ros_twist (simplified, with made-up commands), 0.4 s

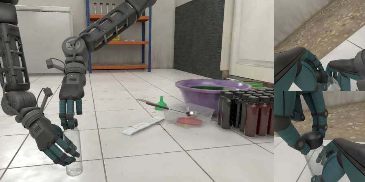R 259 -111 74, 14 68 -72, 96 -26 -6, 35, tips 15 20 124, 22 68 125, 4 71 125, -12 66 121. L 261 -117 167, 0 1 -100, -90 44 1, 31, tips 16 -24 124, 25 -69 125, 6 -70 125, -10 -43 56. Base. Camera 890 -313 380, -81 55 -19, 56 83 0

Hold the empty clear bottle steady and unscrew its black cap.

right_twist: {linear: {x: 0.000, y: 0.000, z: 0.000}, angular: {x: 0.00, y: 0.00, z: 0.00}}
right_gripper: {position: 0.020}
right_thumb: {thumb_x: 0.000, thumb_y: 0.000, thumb_z: 0.000}
right_index: {index_x: 0.000, index_y: 0.000, index_z: 0.000}
right_middle: {middle_x: 0.000, middle_y: 0.000, middle_z: 0.000}
right_ring: {ring_x: 0.000, ring_y: 0.000, ring_z: 0.000}
left_twist: {linear: {x: 0.004, y: 0.002, z: 0.000}, angular: {x: 0.00, y: 0.00, z: 0.00}}
left_gripper: {position: 0.017}
left_thumb: {thumb_x: -0.010, thumb_y: 0.071, thumb_z: 0.025}
left_index: {index_x: 0.008, index_y: -0.043, index_z: 0.015}
left_middle: {middle_x: 0.002, middle_y: -0.039, middle_z: 0.015}
left_ring: {ring_x: 0.000, ring_y: 0.000, ring_z: 0.000}
cmd_vel: {linear: {x: 0.000, y: 0.000}, angular: {z: 0.000}}
